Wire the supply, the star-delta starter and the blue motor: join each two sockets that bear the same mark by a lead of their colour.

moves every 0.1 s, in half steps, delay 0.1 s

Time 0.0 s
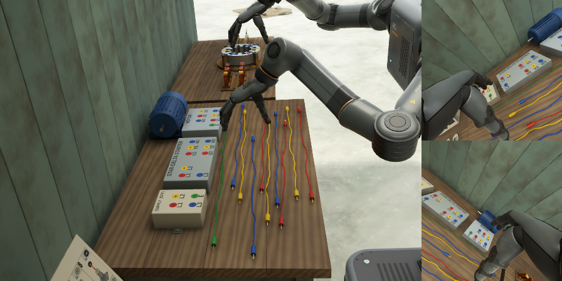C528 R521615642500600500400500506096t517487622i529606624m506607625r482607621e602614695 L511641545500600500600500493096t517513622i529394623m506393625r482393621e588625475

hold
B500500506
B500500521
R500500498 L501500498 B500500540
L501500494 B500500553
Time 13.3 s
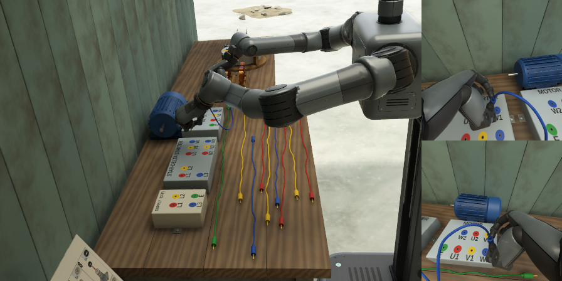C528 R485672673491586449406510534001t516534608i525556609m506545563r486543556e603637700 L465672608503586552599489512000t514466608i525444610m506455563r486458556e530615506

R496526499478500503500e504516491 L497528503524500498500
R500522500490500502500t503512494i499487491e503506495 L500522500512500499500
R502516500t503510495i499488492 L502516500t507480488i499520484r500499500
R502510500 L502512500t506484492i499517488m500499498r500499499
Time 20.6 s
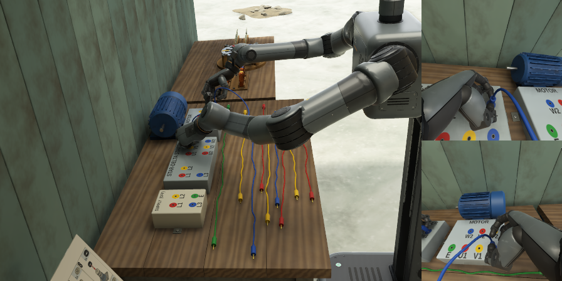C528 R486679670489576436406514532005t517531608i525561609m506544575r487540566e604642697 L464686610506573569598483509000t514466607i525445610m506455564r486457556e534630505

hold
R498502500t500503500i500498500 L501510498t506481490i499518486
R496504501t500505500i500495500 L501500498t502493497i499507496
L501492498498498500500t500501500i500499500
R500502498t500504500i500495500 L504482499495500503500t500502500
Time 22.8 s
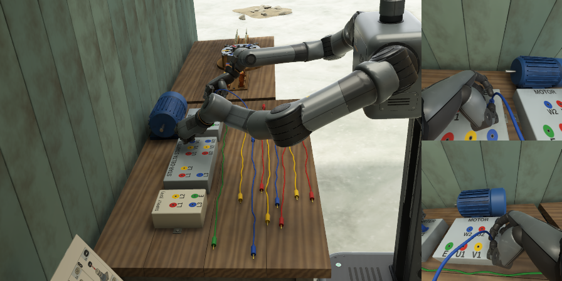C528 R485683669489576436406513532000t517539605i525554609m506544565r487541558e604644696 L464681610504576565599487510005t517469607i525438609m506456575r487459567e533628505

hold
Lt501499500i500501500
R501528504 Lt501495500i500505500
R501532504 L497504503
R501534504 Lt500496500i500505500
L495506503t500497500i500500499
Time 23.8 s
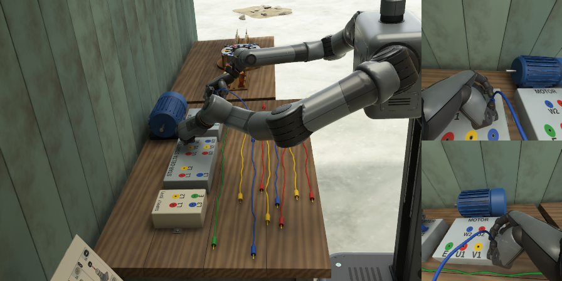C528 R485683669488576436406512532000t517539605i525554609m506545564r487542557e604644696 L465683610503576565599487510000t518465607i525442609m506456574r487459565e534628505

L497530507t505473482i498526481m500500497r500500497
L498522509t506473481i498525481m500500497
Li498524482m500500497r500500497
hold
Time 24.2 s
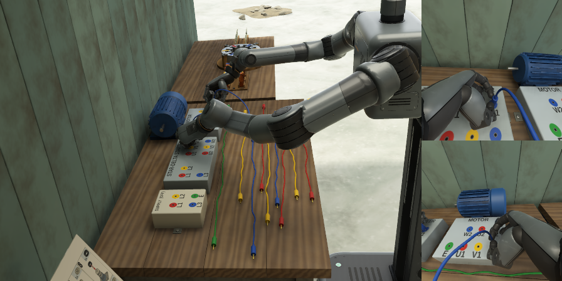C528 R485683669488576436406512532000t517539605i525554609m506545564r487542557e604644696 L464685609503576565599487510000t514465608i525443608m506456570r487459562e534630505

Lm500500497r500500497
R501530504t506525484i498475479r500501499 L498516509t506480488i498518488m500500498r500500499
R500514502t504518491i499483487m500499503r500500502 L497510505t502494497i500506497m500500501r500500501
R500502498t502503499i500497496m500498507r500498506 L497502503t500501500i500499500
R500500498t501493502i501507500m500500508r500499507 L497496505t500502500
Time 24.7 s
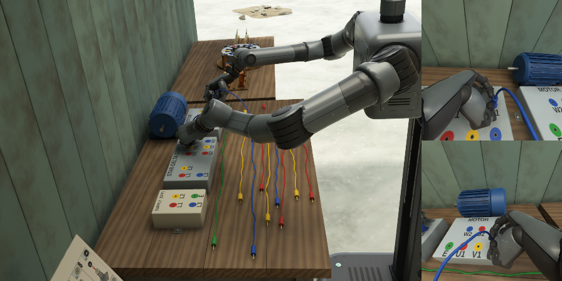C528 R485683669489576436406513532000t517539605i525553609m506545564r486542557e604644696 L464685609503576565599487510000t514465608i525443608m506456567r487459559e534629505

Rt501492502i501508500m500500506r500499506 L499488506t500502500i500497500
R500496500t501491503i501508501m500500505r500500505 L501478506t500503500i500497500
R500492500t500496501i500504501 L500480502
R500492502t500499500i500501500m500500502 L500490500t500502500
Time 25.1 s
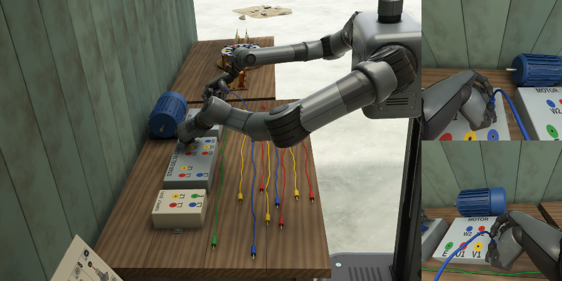C528 R485682669490576436406514532004t518532608i525561609m506544573r487541565e604644696 L464683610504576564599487510002t514467608i525441608m506456569r487459560e533628505

R500494502i500499500 L500498498t501501500m500500502r500500502
Rt500501500 Lt502500500i500499501m500500504r500500504
Lt502500500m500500505r500500505
R500500500 Lt502500500
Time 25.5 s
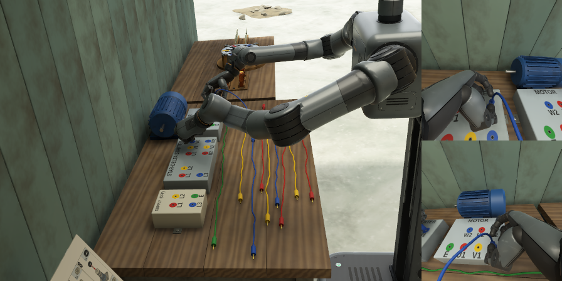C528 R485681670489576436406514532006t518531608i525562609m506544575r487541567e604643697 L464682610504576564599487510004t515469608i525440608m506456570r487459562e533627505

Lm500500502r500500502
Lm500500501r500500501
Lm500500501r500500501
R500500502 L502500500
L504498499
R503502503
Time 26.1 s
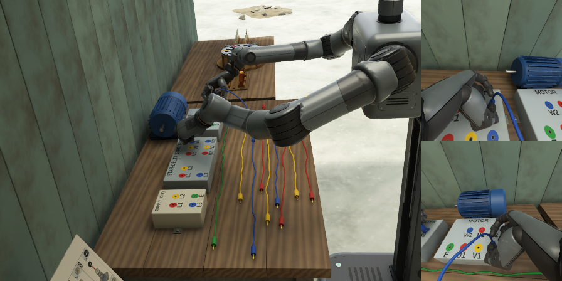C528 R485681670490576436406514532005t518531608i525561609m506544575r487541567e604643697 L464682610504576564599487510005t517469608i525439609m506456575r487459566e533627504

L502500500
R500500500
hold
Lt500495500i499504500
hold
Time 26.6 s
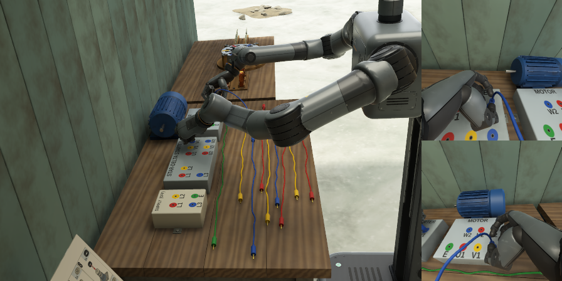C528 R485681670489576436406514532005t518531608i525561609m506544575r487541567e604643697 L465681610504576564599487510005t517469608i525439609m506456575r487459566e534627504

L500502500i499505500
Lt500497500i500499500
Lt501493497i499507496m500500499r500500499
Lt503483490i499517488m500500497r500500497
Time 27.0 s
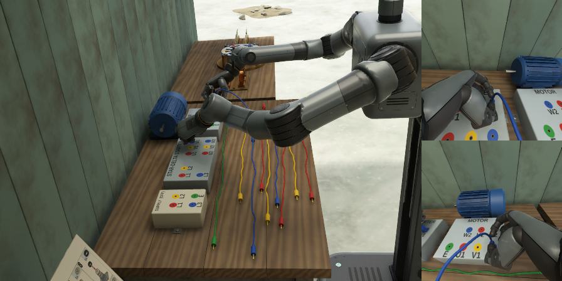C528 R485681670489576436406514532005t518531608i525561609m506544575r487541567e604643697 L464681610504576564599487510000t517465608i525442610m506456575r487459566e534627504

Lt505475483i498525480
Lt506474482i498526479m500500497r500500497
L500502500i498527478m500500497r500500497
Lt507474482m500500497
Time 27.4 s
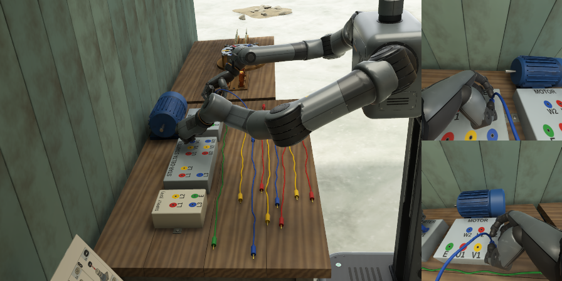C528 R485681670489576436406514532005t518531608i525561609m506544575r487541567e604643697 L465681610504576564599487510000t516464607i525442610m506456572r487459563e534627504

L500508500m500500497r500500497
L500520500m500500497
L500534500m500500497r500499497
L500542498e502514508
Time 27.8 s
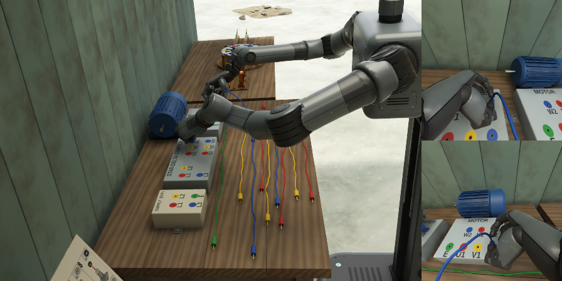C528 R486681670489576436406514532005t518531608i525561609m506544575r487541567e604643697 L465681610503576565599488510000t516464607i525442610m506456567r487459560e534629504

L500546498m500500497r500499498
R494504499 Lt507476486r500499498
Lt508477487i498522482m500499498
L491534486i498519487r500499499
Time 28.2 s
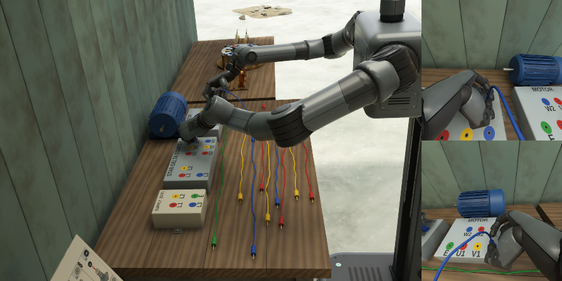C528 R486681670489576436406513532005t518531608i525561609m506544575r487541567e604643697 L466683612503576565599488509000t514460603i524450605m506456564r487458557e534629505

R491504498
hold
R493504497 L493526489t508480489i499515489m500500501r500500501
L499510496t506491497i500504497m500501505r500501505
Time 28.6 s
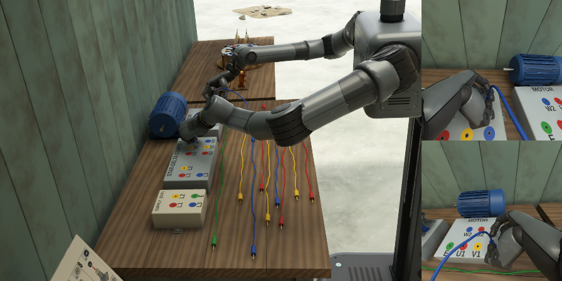C528 R486681670489576436406514532005t518531608i525561609m506544575r487541567e604643697 L466683612504576565599488509000t514460604i524451605m506455563r486457556e533629505

L500502498t504505502i501492502m500500506r500504507
L500502498t503509503i501488503m500501508r500502507
R500498500 L499502494t503510503i501488503m500500507r500500506
R502498501 L496500491t501507502i501489503r500499504
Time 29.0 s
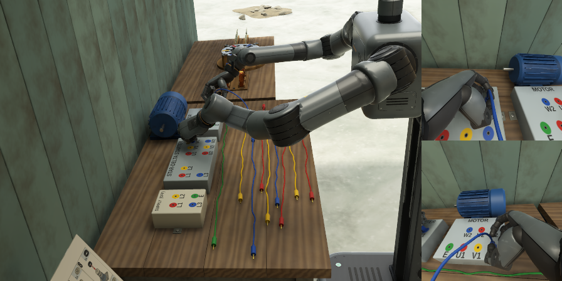C528 R485681670490576436406514532005t518531608i525561609m506544575r487541567e604643697 L466683612504577564599487510000t517463606i525446606m506456570r487460563e533628505

L494500491t500502501i500493502r500500502
L494498493i500499501m500500501
L497496495i500503500
hold
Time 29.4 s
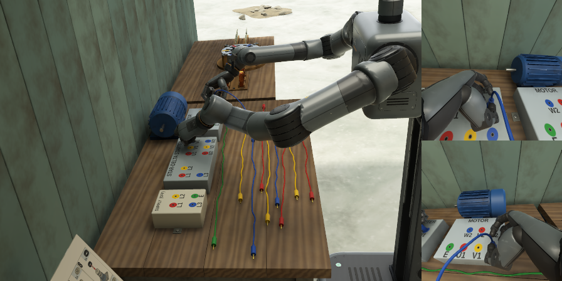C528 R485681670490576436406514532005t518531608i525561609m506544575r487541567e604643697 L465683610504576564599487510007t517469608i526435610m506456575r487460567e534628504

hold
hold
R500498500t500499500i500501500 Lt500501500i500499500
R501488504t499496500i500503500 L499488496t500503500i500497500
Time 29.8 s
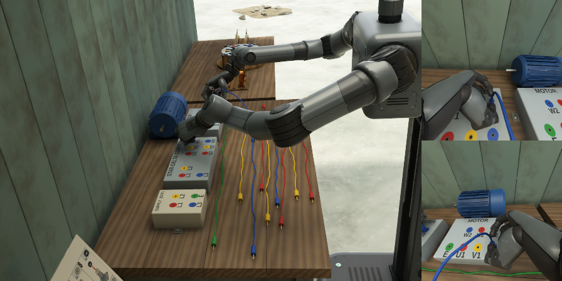C528 R485681670490576436406514532005t518531608i525561609m506544575r487541567e604643697 L465682610504576564599487510005t517469608i525438609m506456575r487460567e534628504

R502472508502500500500 L498470492
R504450516504500499500t500497500 L498446484496500501500e494460483
R505432521510500500500i500501500 L502428475490500500500e493442479
R510428518526500498500 L510422465473498500500t500501500e492424483
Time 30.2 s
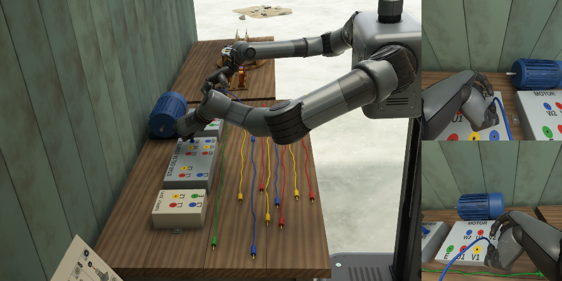C528 R486675672490577437406514532010t517528608i526564609m506544575r487541567e605640698 L464676608503577564599487510009t517471608i526436609m506456575r487460567e533623502

R515434511540498495500 L521430456459498501500
R524456507550498494500 L531452439449498504500
R532478507552500496500 L542476425445498503500
R541492507554500496500 L556492405443498501500e512444473
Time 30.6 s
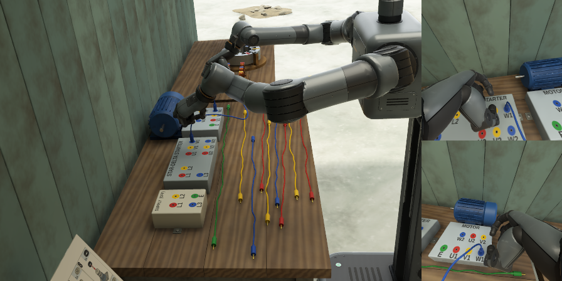C528 R489662676492592461406507534010t517528608i526565609m506544575r487541567e605630702 L468662597501591541599493515010t517472608i526435609m506456575r487460567e532608498

R549500507554498494500 L565500390445498503500e519454465
R553508508554498494500 L571510381443498503500e523466458
R556522510554500494500 L573524374443498501500e524476462
R555544514554500494500 L571544375443498501500e521488466
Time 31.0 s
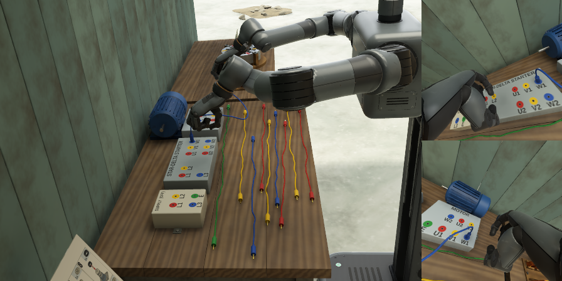C528 R499662679496600501406496535010t517528608i526565609m506544575r487541567e609621705 L481662573497600501598503518010t517472608i526435609m506456575r487460567e536598491

R549562517554500494500 L565564382443498501500
R543580517554500494500 L556584397443498501500
R534592513554500494500 L546596415443498501500
R523588509556498493500 L533592439443498503500e468550548
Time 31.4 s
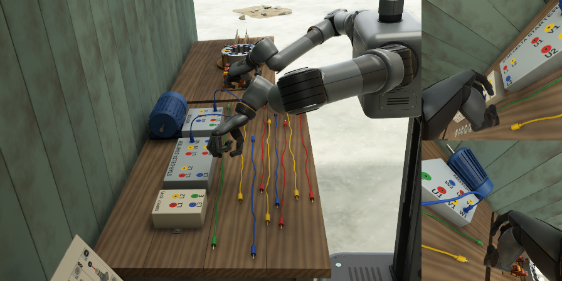C528 R511675684501591541406487531010t517528608i526565609m506544575r487541567e611624704 L495674545495592460598512517010t517472608i526435609m506456575r487460567e539599485

R515574503554498496500 L522576462445498503500
R508550500540498497500 L512552483457498502500
R503530497528500498500 L505532497472500502500
R501512498514500499500 L502514500486500501500
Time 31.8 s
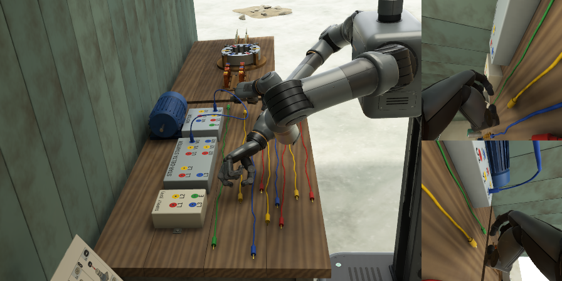C528 R515690686503569572405480524010t517528608i526565609m506544575r487541567e606637700 L500690535494569428597520512010t517472608i526435609m506456575r487460567e533610497

hold
R500500500500500500500
L502500500500500500500
hold
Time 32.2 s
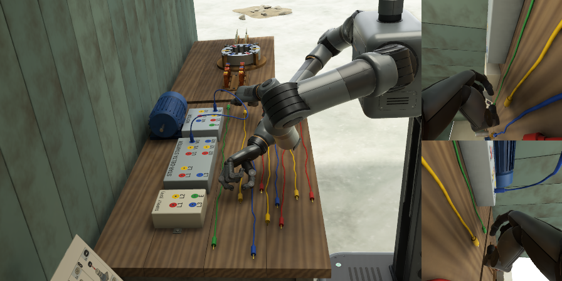C528 R515692686504565576405479522010t517528608i526565609m506544575r487541567e604640698 L500692535494565424597521511010t517472608i526435609m506456575r487460567e532613500

hold
R500502500 L500504500
R501508498500498500500 L502508500500498498500
R503520495 L503518497
R503528495502498500500 L505526497500498500500
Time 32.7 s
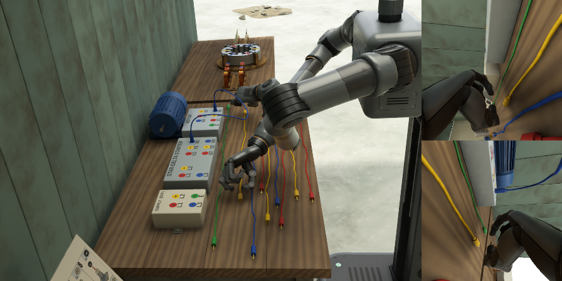C528 R515692686503565576405479522010t517528608i526565609m506544575r487541567e604640698 L501693534495564424597521511010t517472608i526435609m506456575r487460567e532613500

R503532495 L503530497
R501534498 L501530498e497512513
R500530500e495508497 L500528500e497512513
R500522502 L500520502
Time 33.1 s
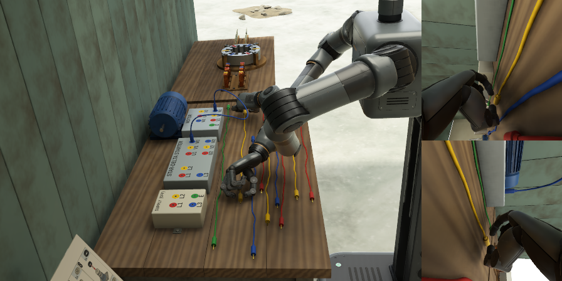C528 R516699685503564577404479521010t517528608i526565609m506544575r487541567e604644696 L501699534496564423597521512010t517472608i526435609m506456575r487460567e532617502

R500510500 L500512500
Lt502500500
Lt503500500
Lt503501500
